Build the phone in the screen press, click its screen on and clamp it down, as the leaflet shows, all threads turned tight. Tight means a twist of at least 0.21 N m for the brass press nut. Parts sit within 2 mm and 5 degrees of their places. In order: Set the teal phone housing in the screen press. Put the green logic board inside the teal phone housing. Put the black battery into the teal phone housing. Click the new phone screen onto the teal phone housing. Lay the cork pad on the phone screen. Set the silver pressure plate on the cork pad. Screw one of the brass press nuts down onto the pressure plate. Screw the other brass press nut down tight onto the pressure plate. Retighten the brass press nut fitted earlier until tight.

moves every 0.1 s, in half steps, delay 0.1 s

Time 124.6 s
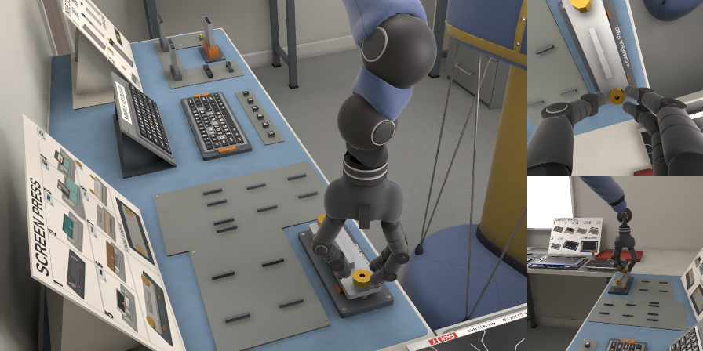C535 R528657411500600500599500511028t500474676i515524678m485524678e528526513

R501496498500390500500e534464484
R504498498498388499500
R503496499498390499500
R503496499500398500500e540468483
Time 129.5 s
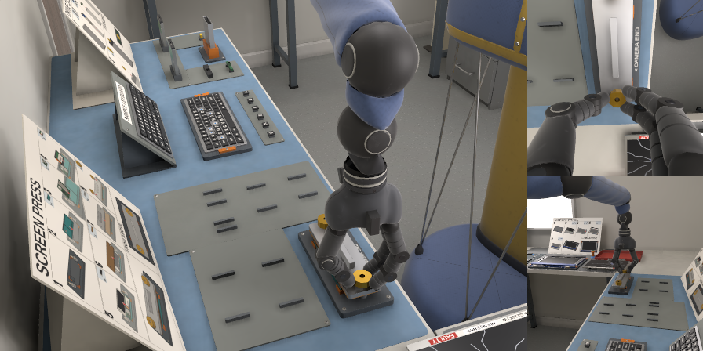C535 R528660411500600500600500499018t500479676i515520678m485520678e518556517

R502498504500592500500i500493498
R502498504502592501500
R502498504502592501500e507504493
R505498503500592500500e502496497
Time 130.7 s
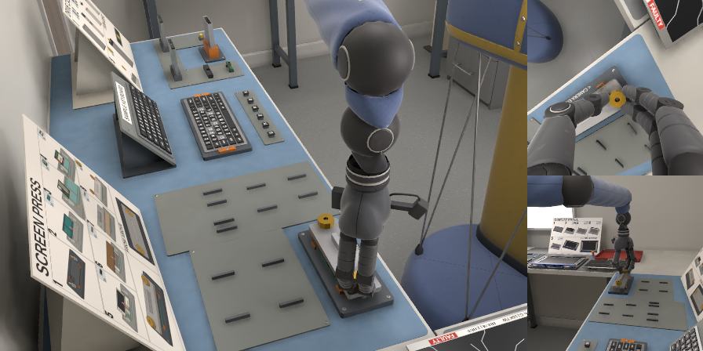C535 R529660411500600500447500415018t500479676i515520678m485520678e517561518

R506496499500592500500
R503498499500570500500e506490494
R503498499500532500500
hold
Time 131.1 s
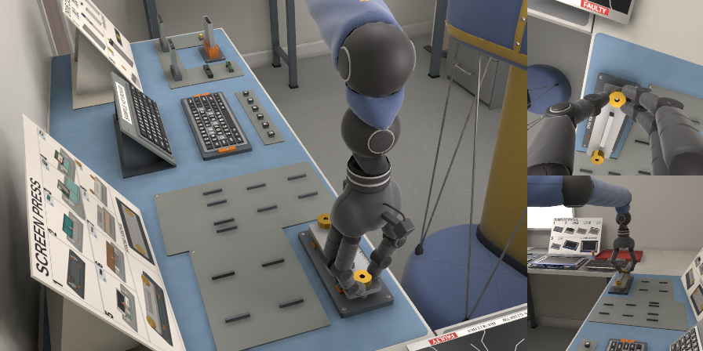C535 R529660411500600500410500457018t500479676i515520678m485520677e518559517

hold
R503496502500498500500t500508497i500494498m500494498e502494497
R503494502500490500500t500503499i500498499m500498499e506484494
R502488501500456500500t500499500i500501500m500501500e508476496
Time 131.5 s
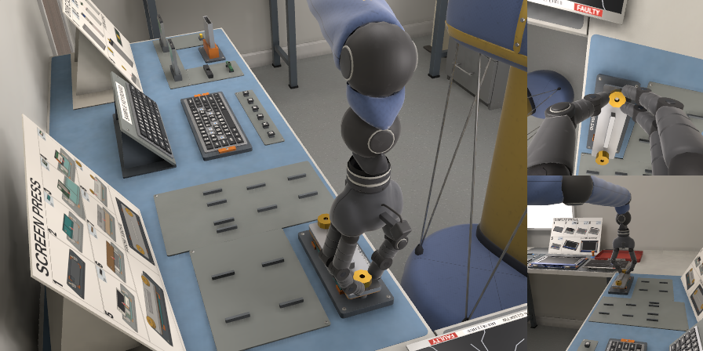C535 R529660411500600500410500457019t500479676i515521678m485520678e518558517

R501482503500420500500t500497500i500501500m500502500e505468496
R499484504500406500500t500497500i500502500m500502500e504472498
R499484502500402500500e509464494
R501496503500398500500m500501500e509470494
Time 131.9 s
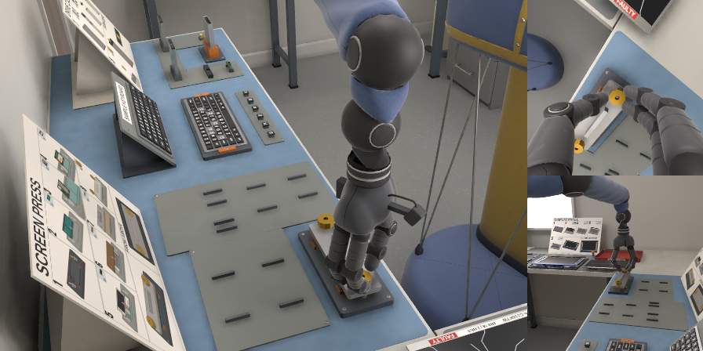C535 R529658411500600500449500414024t500476676i515523678m485523678e518550517

R497496501500398500500t500499500i500501500m500501500
R496496502500398500500t500499500m500501500
R497498501500400500500t500499500m500501500e511470495
R498496499500400500500m500501500
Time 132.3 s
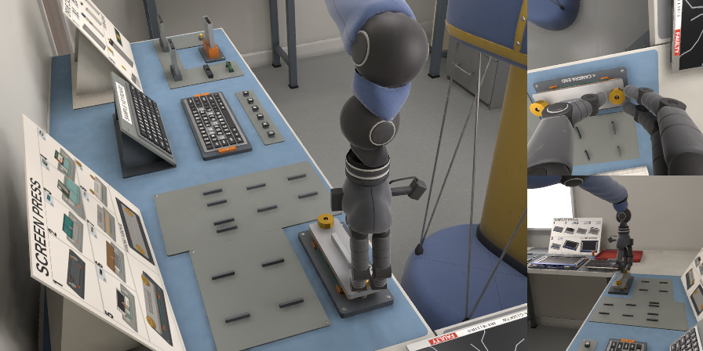C535 R529657412500600500524500403026t500475676i515524678m485524678e520542516

R500496500500400500500e519464489
R501498498500398500500t500499500
R501496498500396500500
R499496497501396498500e525464488
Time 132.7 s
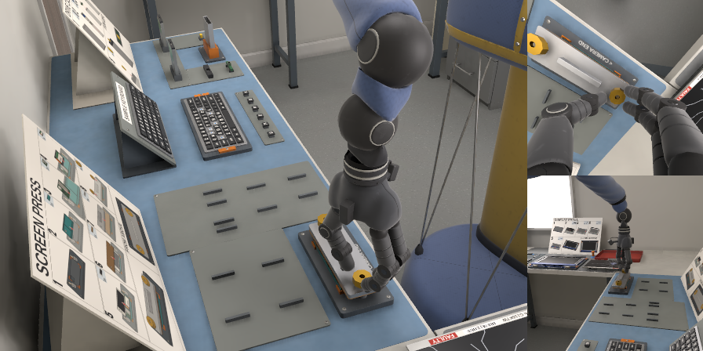C535 R528658411500600500585500448028t500474676i515524678m485524678e524534515

R499498497500394500500
R501498498500394500500
R503498499500394500500e532460488
R502496497498392499500
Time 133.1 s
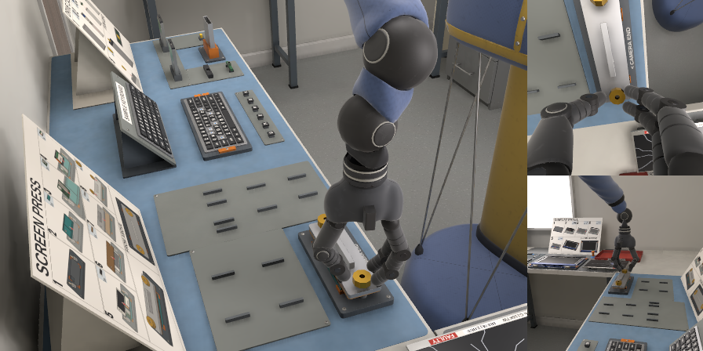C535 R528658410500600500597500525028t500474676i515524678m485524678e530524512

R504496498500388500500
R504496501500390500500
R504496501498400499500
R502496501498412499500
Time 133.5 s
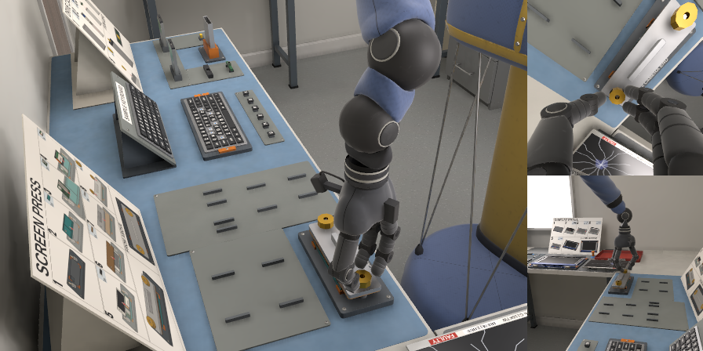C535 R528657410500600500546500589028t500474676i515524678m485524678e538515509

R504498501500420500500e512498493
R504496501500424500500e502506497
R503498502500422500500e497510498
R503498502500420500500e496510499
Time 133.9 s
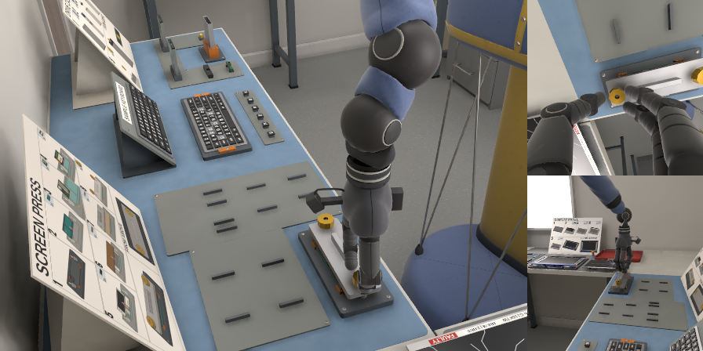C535 R529657410500600500486500599028t500474676i515524678m485524678e540514508

R503498502500422500500e498512496
R503496502500422500500e502504497
R503496502500422500500e501504498
R503498502500420500500e501504498
